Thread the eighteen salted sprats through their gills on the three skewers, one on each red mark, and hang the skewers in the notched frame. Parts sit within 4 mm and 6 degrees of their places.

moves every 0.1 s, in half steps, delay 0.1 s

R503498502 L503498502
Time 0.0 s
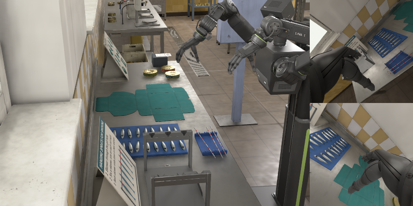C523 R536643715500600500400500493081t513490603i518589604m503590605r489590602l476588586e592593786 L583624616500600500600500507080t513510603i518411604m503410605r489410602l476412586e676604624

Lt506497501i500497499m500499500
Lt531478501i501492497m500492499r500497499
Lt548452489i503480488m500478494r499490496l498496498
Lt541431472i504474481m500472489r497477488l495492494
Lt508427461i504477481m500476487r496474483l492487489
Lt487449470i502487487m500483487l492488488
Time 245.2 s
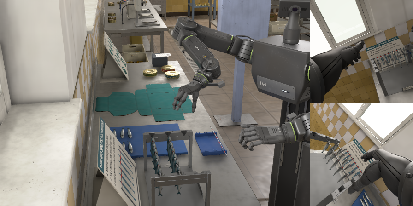C523 R525656595471593476428463441081t513489603i520590604m505589605r492534556l482533550e530598686 L570654517442578526582552525000t554420567i520432588m504429593r489434589l473443576e687630528

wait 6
Le497488498
Le495476497
Le493466495
Re501498498 Le492460497
Re501498498 Le492460497
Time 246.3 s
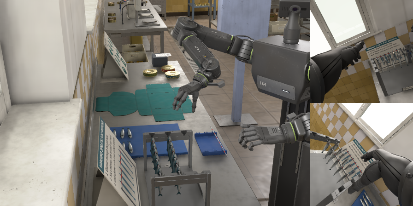C523 R525656594471593476428463441081t513489603i520590604m505589605r492534556l482533550e530598686 L570654517442578526582552525000t554420567i520432588m504429593r489434589l473443576e686627527

Re501500498 Le491460499
Le488460499
Le488462499
Le490462500
Le486464500
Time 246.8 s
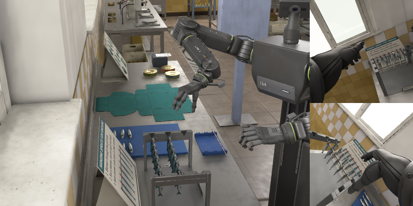C523 R525656595471593476428463441081t513489603i520590604m505589605r492534556l482533550e530597686 L570654517442577526582552525000t554420567i520432588m504429593r489434589l473443576e685619527

Le487466501
Le489464502
Le484466501
Le484468501
Rt500503501i500498501m500499500 Le482466502
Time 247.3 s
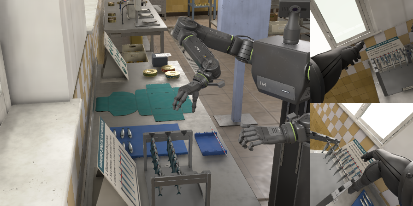C523 R525656594471593476428463441081t513489603i520590604m505589605r492534556l482533550e530597686 L570654517442578526582552525000t554420567i520432588m504429593r489434589l473443576e684612527

R495502511500502500500t500510501i500491501m500493500 L502500511498500499500
R484510523501504498500t500515501i500486501m500488500 L502506526498500496500
R465522546502508494500t500512500i500488500m500488500 L503516556495500489500
R443536575504514491500t500511500i500489500m500488500 L501528589491500484500
R424550598505520486500t500512500i500488500m500488500 L501538618490502479500
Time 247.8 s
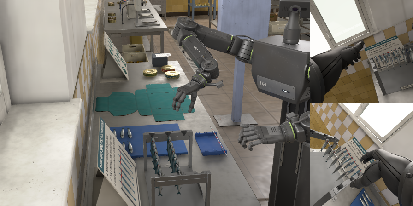C523 R523657597472593477427464442061t513503605i520576605m505578605r492534556l482533550e530599689 L570656520444579525583551524000t554420567i520432588m504429593r489434589l473443576e682608528

R412560612506522485500t500513500i500488500m500488500 L501546638488502475500
R405564619507524483500t500505500i500495500m500490500e509566606 L502552643488502475500
R404566621509524484500t500503500i500495500m500495500e515572601 L503554646488502475500e451508490
R404570621509524484500i500498500m501500500e519564591 L504556644488504475500e438522488
R404570621509526484500t500506499i500495499m500499499r500500499l500500499 L506558645488504475500e421534487
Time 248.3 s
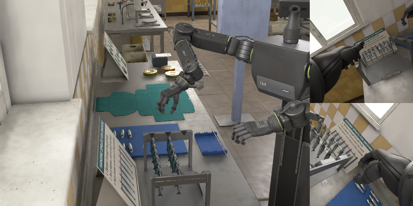C523 R506669618479597485416474452034t513516605i520563606m505562605r492534556l482533550e530610709 L571665545457588519590539521000t554420567i520432588m504429593r489434589l473443576e678607527

R405570619509526484500t500501500i500499500m500499500r500501500l501500500e525548566 L506560645487504474500e404538487
R405572619508524486500t500504499i500497499m500497499r500500499e521542554 L506562645487504474500e377534497
R408574618508524486500t500499500i500501500m500499500r500500501 L505564647488502475500e352524509
R409576617508524486500 L503568646488502475500
R410578615508524486500m500500501 L504570644488502475500
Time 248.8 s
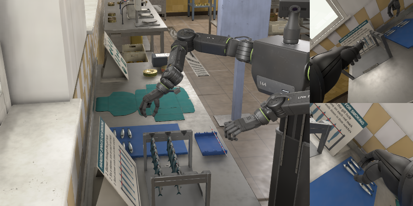C523 R487683642488599493407487466027t513520604i520558605m505560604r492534555l483533550e535619722 L572678573475596511596523516000t554420567i520432588m504429593r489434589l473443576e658613526

R411582614508524486500e499528504 L505572643488502475500
R416586607506522487500 L506576638490502476500e330544576
R422590597505518489500 L507582634489502478500
R438584579505514493500 L505588623489502480500
R457568555 L507594609491502484500
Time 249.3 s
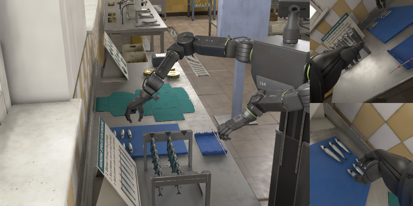C523 R468703666499600499402499481029t513518604i520560605m505560605r492534556l483533550e535625722 L572695604493600503599506514000t554420567i520432588m504429593r489434589l473443576e618624541

R475546532 L507584585495502489500e423570578
L508570559
R499508504 L506546533
hold
R503498500500500500500
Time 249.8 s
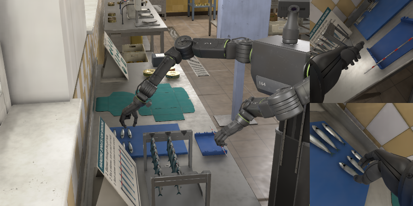C523 R463711671500600500401500484029t513518604i520560605m505560605r492534556l483533550e534627720 L573709617500600500599500513000t554420567i520432588m504429593r489434589l473443576e608634552

hold
hold
L502500501
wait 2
L504500498
R505496496 L503500495
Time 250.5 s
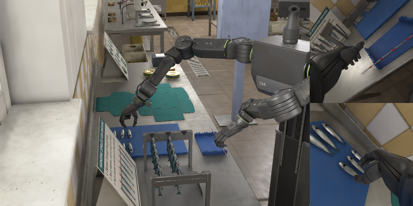C523 R463711671500600500401500484029t513518604i520560605m505560605r492534556l483533550e534627720 L573710618500600500599500513000t554420567i520432588m504429593r489434589l473443576e608635553

R506496495 L505500493
hold
hold
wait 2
L503506500
L504516501
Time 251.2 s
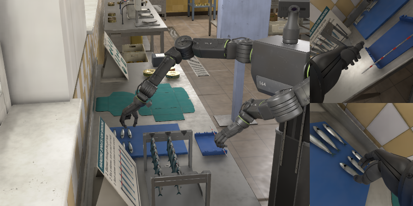C523 R463710671500600500401500484029t513518604i520560605m505560605r492534556l483533550e534627720 L573711617500600500599500513000t554420567i520432588m504429593r489434589l473443576e608635552

L504530501
L504542501
L504550501
L506552502
L510550502e516552501
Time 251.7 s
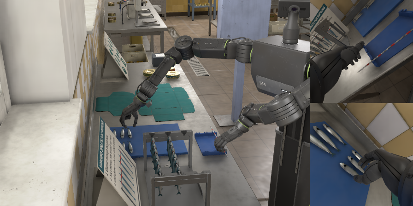C523 R463710671500600500401500484029t513518604i520560605m505560605r492534556l483533550e534627720 L573717617500600500599500513000t554420567i520432588m504429593r489434589l473443576e609640553

L515542503500502500500e519550501
L523530502
L528516502500500500500
L528508502
L525504503e513520495
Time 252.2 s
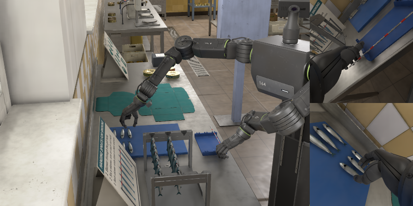C523 R463710671500600500401500484029t513518604i520560605m505560605r492534556l483533550e534627720 L576725618500600500599500512000t554420567i520432588m504429593r489434589l473443576e611648553

Le512516496
hold
hold
hold
hold
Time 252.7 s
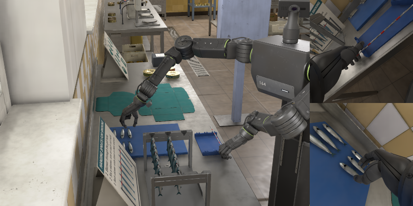C523 R463710671500600500401500484029t513518604i520560605m505560605r492534556l483533550e534627720 L579725618500600500599500513000t554420567i520432588m504429593r489434589l473443576e613651552

Li499511494m500512494r500511493l501509494
L500498500
L498498499i500510494m500511493r500511493l502508494
L497498500i500509492m500509492r500509492l501507493
L496498499i500508492m500509491r501508492l501506493
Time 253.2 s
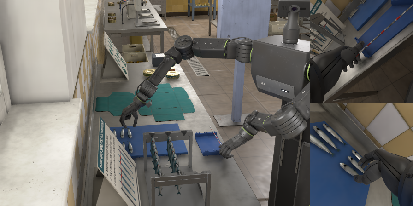C523 R463710671500600500401500484029t513518604i520560605m505560605r492534556l483533550e534627720 L578725618500600500599500513000t554420567i519444581m504442586r489447581l475452569e613651552

L496498499i500506492m500508491r501507491l501505493
L496500499i500505491m500506491r500505491l500503492
L497500498i500505491m500505490r500505491l500503492
L497500498i500505491m500505490r500505490l500503492
L497498498i500505491m500506490r500505490l500503492
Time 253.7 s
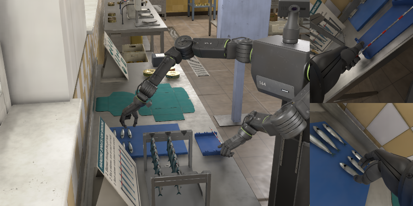C523 R463710671500600500401500484029t513518604i520560605m505560605r492534556l483533550e534627720 L577725618500600500599500513000t554420567i519455566m504454570r490457566l475460556e613651552

L494498498i500504493m500504492r500504492
L494498498t499500500i500499500m500500499r500499500l500500501
L496498499t498499500i500500499m500500499r500500499l500500501
L496500499t497498499m500500499
L496500499t496498499i500500498r500500499
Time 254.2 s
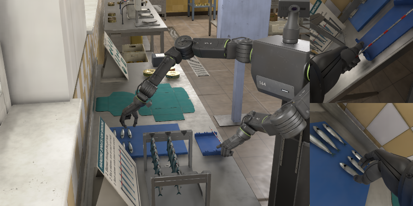C523 R463710671500600500401500484029t513518604i520560605m505560605r492534556l483533550e534627720 L576725618500600500599500513000t553419567i519458560m504458562r490460558l475462552e613650553

L496500499i500500498m500500498r500500499
L496498499t497499499m500500498r500500499
L496498499t497499499i500500498m500500497r500500498l500500499
L496498499i500500498m500500497r500500498
L496498499t498499500i500500498m500500497r500500498
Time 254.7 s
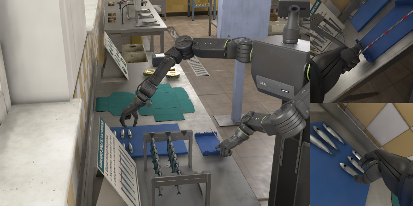C523 R463710671500600500401500484029t513518604i520560605m505560605r492534556l483533550e534627720 L574725618500600500599500513000t547417566i519458557m504458558r490461556l475462551e613650553

L497498498i500500498m500500497r500500498l500500499
L498500499i500500498r500500498
Lt499500500i500500498m500500497r500500498l500500499
Li500500498r500500498l500500499
Li500500498m500500498r500500498
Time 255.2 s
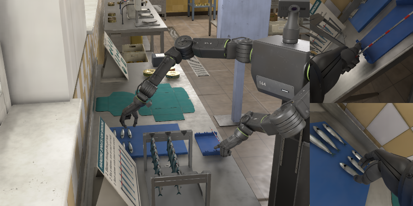C523 R463710671500600500401500484029t513518604i520560605m505560605r492534556l483533550e534627720 L573725618500600500599500513000t546416566i519458553m504458554r490461553l475462549e612650553

L503498500i500500498m500500497r500500498l500500499
Lr500500498
Li500500498l500500499
Lm500499497r500500498
L502496501505500503500i500500498l500500499
L500494503511500505500i500499498m500499497e520514485
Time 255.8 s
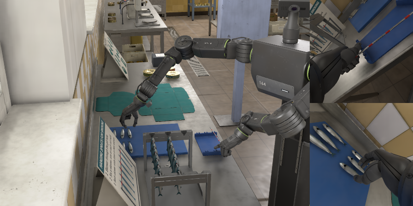C523 R463710671500600500401500484029t513518604i520560605m505560605r492534556l483533550e534627720 L573725618500600500599500513000t545416565i519459551m504459552r490461550l475462548e612650553

L498494506521502512500m500499497r500500498l500500499e540528474
L497494508529504518500i501499498m500499497
L496494509534506524500m500499497l500500499
L495494511537506528500i500499498r500499498
L495496514537508531500i500499498m500499497l500500499
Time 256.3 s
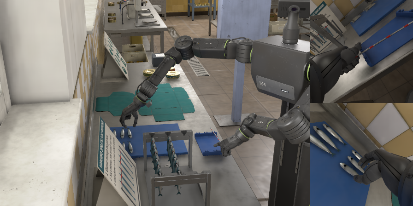C523 R463710671500600500401500484029t513518604i520560605m505560605r492534556l483533550e534627720 L572724619492599514599506511000t545416565i519460550m504461549r490462548l475462547e619655548

L495496514539510532500i500499498
L496496512538512534500i500499498m500499497r499499498e569542482
L496496509535512534500i500499498l500500499
L496494509534512536500i500499498m500499497
L496488509531512536500r500499498
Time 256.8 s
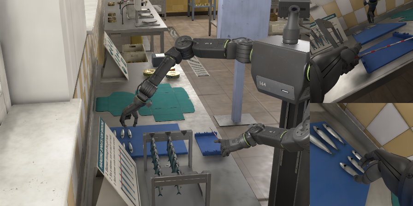C523 R463710671500600500401500484029t513518604i520560605m505560605r492534556l483533550e534627720 L569723623472587541596527509000t545416566i519461548m504462546r489462547l475462545e635664544

L497478508529512539500l500500499
L497468505523510540500r500499498e575550511
L496454502518508544500r500499498e567542513
L496440499512506545500l500500499e554532511
L495422494510502541500r500499498e540514501
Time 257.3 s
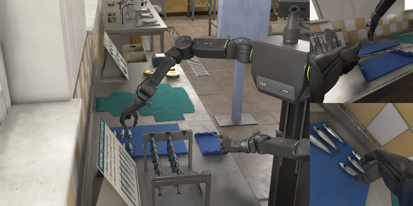C523 R464710671500600500401500484029t513518604i520560605m505560605r492534556l483533550e534627720 L567717625456571556588548508000t545416566i519461547m504462545r489463546l475462544e647672545

L492404487510500534500r500499498
L487388476510494524500
L484378467509490516500r500499498l500500499e503462468
L478372458506484512500e490448462
L474374450504478508500r500499498e482440463
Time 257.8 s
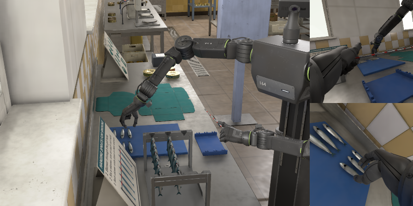C523 R463710671500600500401500484029t513518604i520560605m505560605r492534556l483533550e534627720 L565698622442557559576564512000t545416566i519461547m504462545r490463544l475462544e653671542

L470376442501472506500r500499498e478438465
L466382437500468503500l500500499e477438470
L463388430499464502500r500499498e474440474
L459396423499460502500e473444479
L455404415499456502500r500499498e473450483
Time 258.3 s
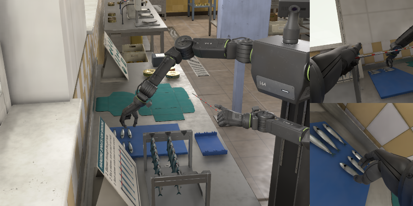C523 R463710671500600500401500484029t513518604i520560605m505560605r492534556l483533550e534627720 L557674610430554548570566527000t545416566i519461547m504462545r490464542l475463542e649659535

L454412409500452500500e471454489
L452424405500450500500r500499498l500500499e470462494
L452438405500450500500e468466497
L460454421500458500500
L471470441499468502500r499499498
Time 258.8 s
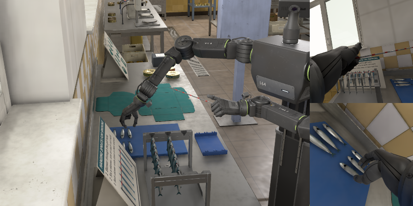C523 R463710671500600500401500484029t513518604i520560605m505560605r492534556l483533550e534627720 L547658591419554524558566547000t545416566i519461547m504462545r490464540l476463542e643649533

L485484462
L494492481
Li500499499r500499499
Lt499500500m500499499
L503498500502498501500
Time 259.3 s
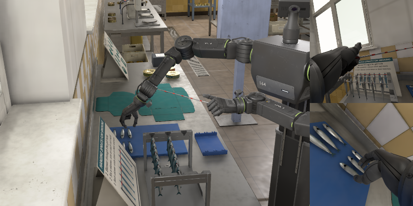C523 R464710671500600500401500484029t513518604i520560605m505560605r492534556l483533550e534627720 L543654583417554512551567554000t545416566i519461547m504462545r489465539l476463542e641648533

hold
L503498500
R503500500t500502500i500498500m500497500 L503498500500500500500t501500500
R502512501t500503500i500499500m500498500r500500499
R502524504t500508499i500497500m500496499r500500498l500500499
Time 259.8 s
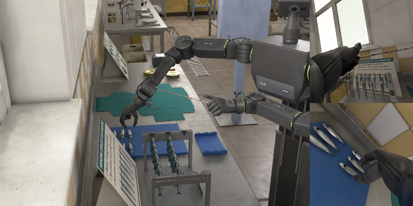C523 R463710671500600500401500484028t513519604i520560605m505559605r492534556l483533550e534627720 L543654583416553512550567555000t545416565i519461547m504463544r489465539l476463542e640648533

R502536504t499500500i500501500m500499500r500500499l499500500
R501542506500502500500t500503500i500498500m500497500
R500536503t500498500i500499500m500501500r500500501
R502526501t500503500m500499500
Rt500499500m500501500l501500500
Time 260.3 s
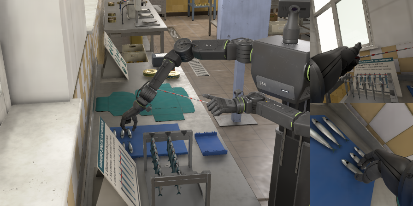C523 R463717672500600500401500485021t513523604i520557605m505556605r492534555l482533550e533630717 L543654583416554512551567555000t545416566i519461547m504463544r489465539l476463542e640648533

hold
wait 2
Rm500501500
R503500500
Rt500502500i500498500m500498500
Rt500504500i500496500m500496500
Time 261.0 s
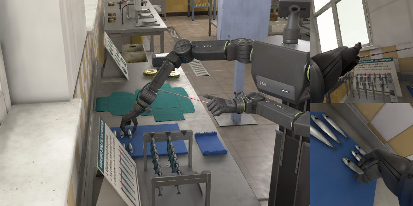C523 R463719672500600500401500485022t512522604i520557605m505556605r492534556l482533550e532631717 L543654583416554512551567555000t545416566i519461547m504463544r489465539l476463542e640648533

hold
Rt500503500i500496500m500496500
Rt500499500i500501500m500501500
Rt501504499i499499500m500499500r500500499
Rt501509498i499497499m500497499r500500498l500500498
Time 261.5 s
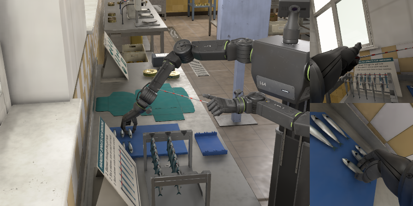C523 R463719672500600500401500485017t512524604i520554605m505553605r492534556l482533550e532631716 L543654583416554512551567555000t545416566i519461547m504463544r489465539l476463542e640648533

Rt501512497i499495499m500496499r500500497
Rt501510497i500495498m500496498l500500498
Rt500510497i500493498m500495498r500500498l501500498
Rr500500498
Rr500500498l500500498
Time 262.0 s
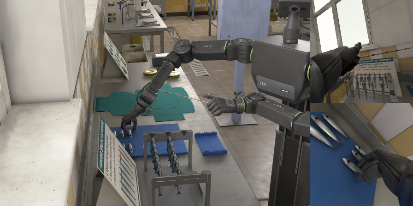C523 R463719672500600500401500485013t513527604i520553605m505552604r492534552l483533547e532631716 L543654583416554512551567555000t545416566i519461547m504463544r489465539l476463542e640648533

Ri499495499r500500498l500500498
R503496500
R503488500t501511497r500500498l500500498
R504466498501500498500
R506440495498500496500e510486524
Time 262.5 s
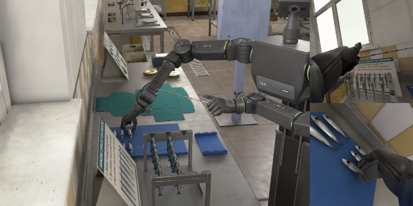C523 R463718672500600500401500485013t512527604i520553605m506552605r492533549l482533544e532631717 L543654583416554512551567555000t545416566i519461547m504463544r489465539l476463542e640648533

R515412481493502485500i499494498r499501499l500501499e512474528
R523394467484504474500e510468524
R530390453474504460500
R538394441467500450500
R539402437458494444500t502510497r500501499l500501500
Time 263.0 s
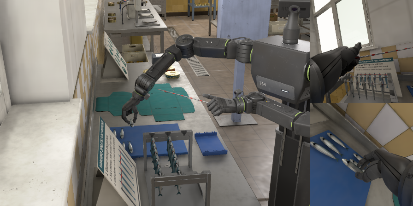C523 R466701666514599491402513487013t512527604i520553605m506552605r491534548l482534543e534626721 L543654583416554512551567555000t545416566i519461547m504463544r489465539l476463542e640648533

R539408437452488442500
R538416439447484446500
R536422442443482448500
R535428446440480453500
R533430450437480458500
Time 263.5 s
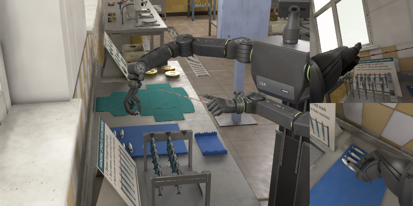C523 R475684654550579465414541470013t513527604i520553605m506552605r491535547l482535543e534625720 L543654583416554512551567555000t545416566i519461547m504463544r489465539l476463542e640648533

R530434453434480466500
R529436455431482469500
R530440457428482474500
R530442457426484477500e498552479
R530446457425488482500e501560484
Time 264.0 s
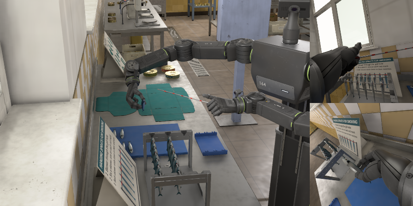C523 R481671644571544445430539440013t513527604i520553605m506552605r491535547l482535543e532630717 L543654583416554512551567555000t545416566i519461547m504463544r489465539l476463542e640648533

R530450460424492486500e505568486
R531452459428494488500e511570488
R533456460432498492500e515578489
R539466459446500494500e519574494
R543476459459500496500e521564498
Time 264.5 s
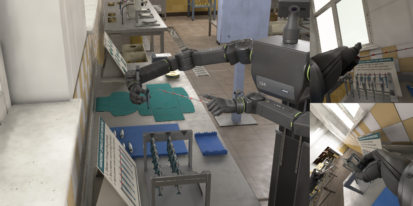C523 R488659634577507436436508424013t513527604i520553605m506552605r491535547l482535543e534645715 L543654583416554512551567555000t545416566i519461547m504463544r489465539l476463542e640648533

R541484465e516544501
R536492474e513532502
R523496484e509518501
R513498492e504510498
Re500500497
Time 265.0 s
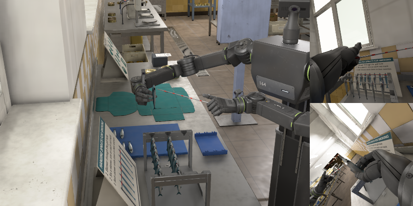C523 R493657629577499436436501423013t513527604i520553605m506552605r491535547l482535543e537651716 L543654583416554512551567555000t545416566i519461547m504463544r489465539l476463542e640648533

hold
hold
hold
R508498499
R511498498e506512499
R514498498
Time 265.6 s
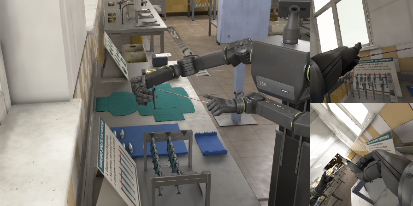C523 R493657629577499436436501423013t513527604i520553605m506552605r491535547l482535543e537650716 L543654583416554512551567555000t545416566i519461547m504463544r489465539l476463542e640648533

R514498498
R511498498
R509498497e505514496
R513498492
R522498486
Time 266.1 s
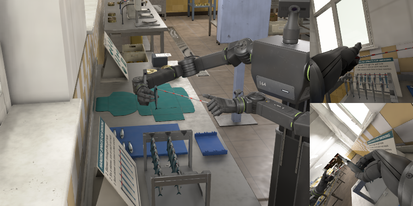C523 R495657629577499436436501423013t513527604i520553605m506552605r491535547l482535543e538652717 L543654583416554512551567555000t545416566i519461547m504463544r489465539l476463542e640648533

R539498471e512524501
R558496455e519534501
R579496436e524548497
R595496423501502498500e528556491
R607494414e528556485
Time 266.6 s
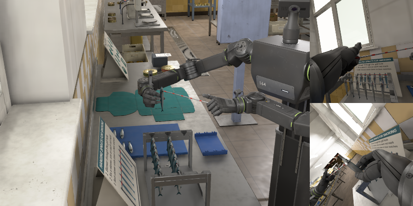C523 R503657622577499436436501423013t513527604i520553605m506552605r491535547l482535543e541657717 L543654583416554512551567555000t545416566i519461547m504463544r489465539l476463542e640648533

R611494411e519542484
R612494410
R612494410500500497500
R613494411
R611496411501500498500
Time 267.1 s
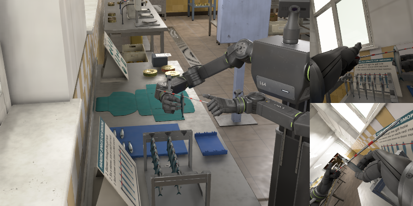C523 R524657604576499435436502424013t513527604i520553605m506552605r491535547l482535543e544665714 L543654583416554512551567555000t545416566i519461547m504463544r489465539l476463542e640648533

R598496422
R583498436
R560500456
R538500473
R520500485
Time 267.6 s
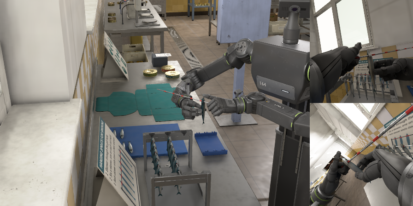C523 R542656589576498435436503424013t513527604i520552605m506552605r491535547l482535543e542667707 L543654583416554512551567555000t545416566i519461547m504463544r489465539l476463542e640648533

hold
hold
hold
R502498501501500498500
hold
hold
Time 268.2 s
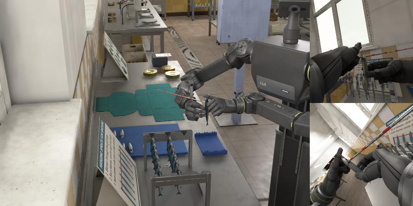C523 R544656587576498435436503424013t513526604i520552605m506552605r491535547l482535543e542667706 L543654583416554512551567555000t545416566i519461547m504463544r489465539l476463542e640648533

hold
hold
hold
R503500502
hold
hold
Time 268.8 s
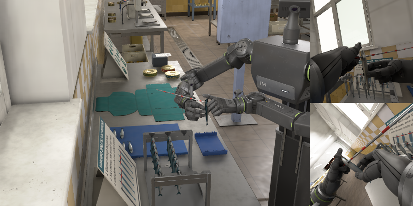C523 R544656588576498435436504424013t513526604i520552605m506552605r491535547l482535543e542666706 L543654583416554512551567555000t545416566i519461547m504463544r489465539l476463542e640648533

R502500501
hold
hold
hold
Rt501506498i499498499m500497499
Rt501500500i500499500m500499500
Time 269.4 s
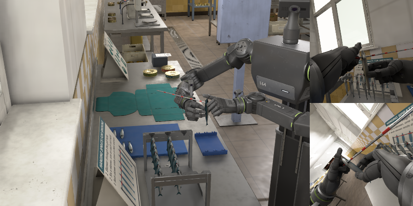C523 R544657588576498436436504424013t513526604i520552605m506552605r491535547l482535543e542666706 L543654583416554512551567555000t545416566i519461547m504463544r489465539l476463542e640648533

Rt500499500i500501500m500501500
Rt500499500i500502500m500502500
Rt500499500i500503500m500503500
Rt500498500i500503500m500503500
Rt500495500i500505500m500505500r500499503l500500501
